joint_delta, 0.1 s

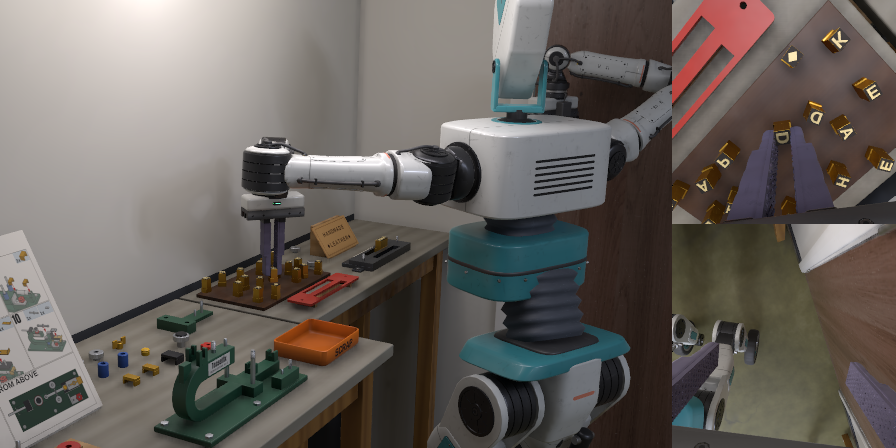R joints 10 115 20 125 -52 98 -139, 281 -340 241, 0 0 -100, 0 -100 0, 128. L joints 102 73 -104 111 -88 86 -153, 412 365 49, 1 0 -100, 19 98 0, 14. Torso joints 333. Base. Camera -1238 1365 632, 79 -56 -24, -57 -82 2

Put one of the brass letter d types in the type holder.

L524491526492530543516486 B500500500
